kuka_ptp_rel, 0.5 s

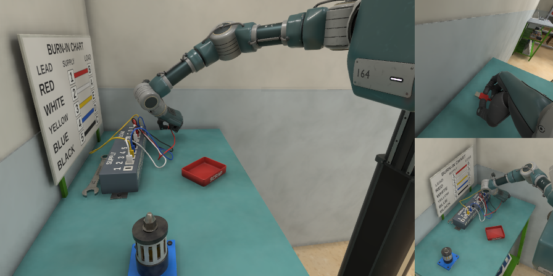R joints 82 46 -121 60 81 -94 -166, 500 -497 849, 13 -47 -88, -97 -23 -2, 3, tips 18 33 106, 18 59 108, 6 44 64, -9 41 57, -22 41 52. Torso joints 739. Base. Camera 520 414 1194, -18 -90 -39, -98 18 4

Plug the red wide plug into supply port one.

PTP_REL {A1 6.32, A2 4.35, A3 5.33, A4 1.20, A5 10.70, A6 -6.20, A7 8.76}
GRIP(0.0)
SET_thumb({thumb_x -0.5, thumb_y 0.5, thumb_z 0.3})
SET_index({index_x 0.4, index_y -0.2, index_z 0.8})
SET_middle({middle_x 0.0, middle_y 1.0, middle_z 0.1})
SET_ring({ring_x -0.6, ring_y 2.5, ring_z -1.6})
SET_little({little_x -0.3, little_y 0.9, little_z -0.9})
